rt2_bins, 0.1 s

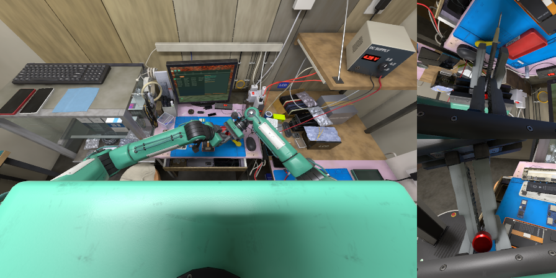R 470 -57 128, -42 76 -50, 88 48 0, 20. L 482 -77 169, 35 -61 -71, 87 49 0, 6. Base. Head 0 60. Camera 121 -1 766, 50 0 -87, 0 -100 0

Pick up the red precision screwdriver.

0 128 128 128 128 128 128 255 128 128 128 128 128 128 255 128 128 128 128 128
